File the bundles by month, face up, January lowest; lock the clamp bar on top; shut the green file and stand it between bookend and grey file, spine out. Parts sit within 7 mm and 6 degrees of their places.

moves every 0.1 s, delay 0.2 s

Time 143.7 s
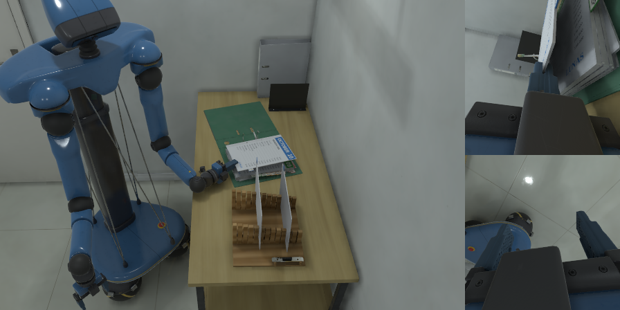C543 R373866441500600500433500426094e350817517 L510831598575502566504600492002e417822622

L499501500499500499500
hold
hold
L500499500500500500511
hold
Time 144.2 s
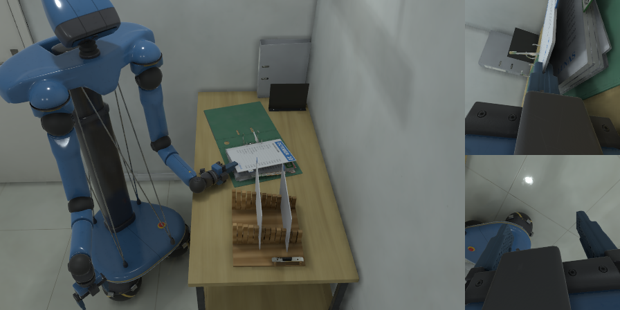C543 R373866441500600500433500426094e350817517 L510833598575505565505599486002e417822622

hold
hold
hold
hold
hold
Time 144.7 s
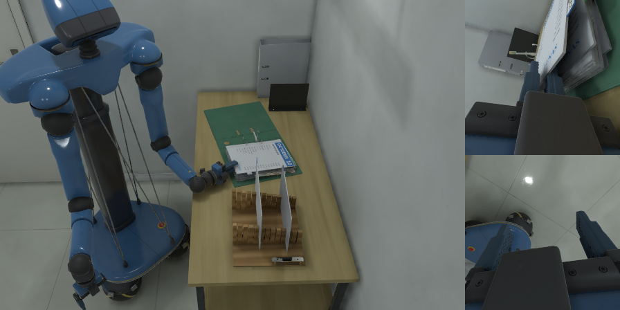C543 R373866441500600500433500426094e350817517 L510833598575506565505599486013e417822622

hold
L494500499499500501500
L488501497498500502500
L481499494497500503500
L476495493497500504500
L480487494497501504500
